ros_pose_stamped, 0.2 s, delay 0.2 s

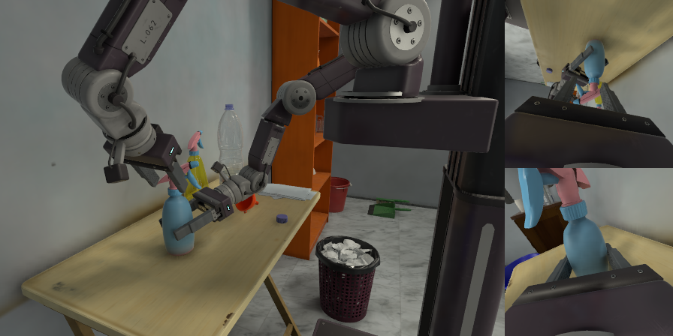R 482 267 66, 41 88 -26, 91 -42 0, 69. L 436 318 201, 21 -66 -72, 98 18 12, 54. Camera 32 766 388, 41 -87 -27, -91 -42 -1
right_pose: {position: {x: 0.4818, y: 0.2672, z: 0.0664}, orientation: {x: -0.669, y: -0.426, z: -0.514, w: 0.327}}
right_gripper: {position: 0.0685}
left_pose: {position: {x: 0.4363, y: 0.3175, z: 0.2009}, orientation: {x: 0.612, y: 0.699, z: -0.193, w: 0.317}}
left_gripper: {position: 0.0543}

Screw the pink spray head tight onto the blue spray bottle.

right_pose: {position: {x: 0.4816, y: 0.2669, z: 0.0663}, orientation: {x: -0.670, y: -0.426, z: -0.513, w: 0.326}}
right_gripper: {position: 0.0627}
left_pose: {position: {x: 0.4494, y: 0.2925, z: 0.2292}, orientation: {x: 0.717, y: 0.679, z: -0.085, w: 0.135}}
